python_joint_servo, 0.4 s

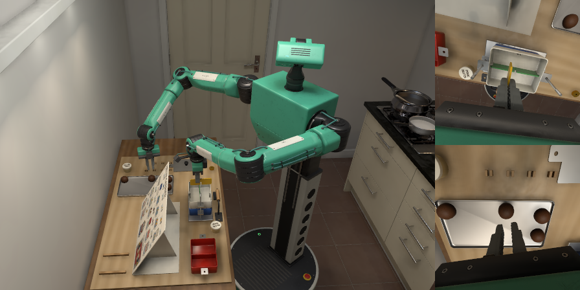R joints 73 73 -102 93 -93 58 -47, 518 -505 105, 3 8 -100, -92 39 1, 14. L joints 89 -7 -107 90 89 -74 65, 447 -172 208, -1 1 -100, -53 -85 0, 2. Torso joints 828. Base. Camera 1186 877 1308, -52 -64 -57, -78 62 2
right.servo_j([1.273, 1.268, -1.787, 1.621, -1.624, 1.020, -0.816])
right.gripper.move(0.014)
left.servo_j([1.550, -0.117, -1.861, 1.565, 1.554, -1.287, 1.129])
left.gripper.move(0.002)
torso.move(0.828)
base.move(0.000, 0.000, 0.000)

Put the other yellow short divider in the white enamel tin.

right.servo_j([1.273, 1.267, -1.787, 1.622, -1.625, 1.021, -0.814])
left.servo_j([1.489, -0.177, -1.891, 1.497, 1.507, -1.257, 1.104])
left.gripper.move(0.000)
base.move(0.000, 0.000, -0.001)
